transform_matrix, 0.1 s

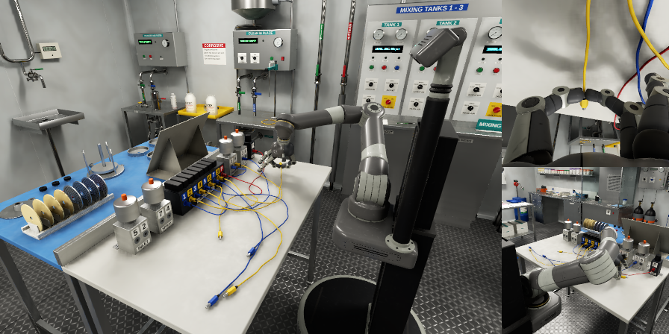R 513 -213 39, 17 -29 -94, 92 39 4, 0, tips 0 -14 158, 30 108 169, 0 9 160, -30 108 169. Base. Camera 48 1048 668, 41 -81 -42, -90 -45 -2
matrix: -0.354 0.920 0.168 0.513 0.874 0.389 -0.291 -0.213 -0.333 0.044 -0.942 0.039; gripper: 0.000; thumb: 0.000 -0.014 0.158; index: 0.030 0.108 0.169; middle: 0.000 0.009 0.160; ring: -0.030 0.108 0.169
base: 0.000 0.000 0.000

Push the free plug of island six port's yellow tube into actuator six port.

matrix: -0.456 0.865 0.208 0.522 0.830 0.498 -0.251 -0.216 -0.321 0.059 -0.945 0.054; thumb: 0.000 -0.012 0.156; index: 0.030 0.100 0.174; middle: 0.000 0.003 0.157; ring: -0.030 0.100 0.174
base: 0.000 0.000 0.001
